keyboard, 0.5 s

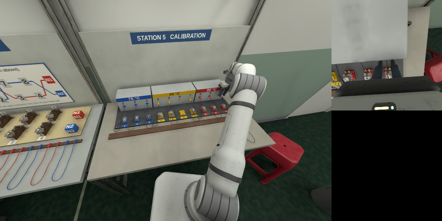R 449 545 698, -2 100 9, 98 0 18, 22. Base. Head 5 46. Camera 637, 0 72 69, 100 0 0

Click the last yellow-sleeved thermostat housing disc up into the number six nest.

> d23 r5 s109 k2 l1 z18
